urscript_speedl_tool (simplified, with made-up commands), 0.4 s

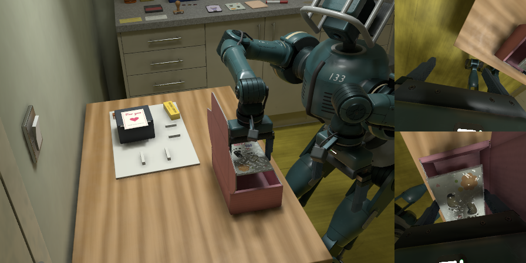R 109 658 887, 0 100 1, -98 0 -21, 99. L 270 580 663, 0 100 0, -45 0 90, 110. Base. Camera 760, -2 54 84, 100 5 0

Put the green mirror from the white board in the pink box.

right: speedl(in_tool([0.002, 0.012, 0.051, 0.00, 0.00, 0.04]), a=5)
right: rq_move(40)
left: speedl(in_tool([0.000, 0.000, 0.000, 0.00, 0.00, 0.00]), a=5)
left: rq_move(0)
set_base([0.000, 0.000, 0.000])
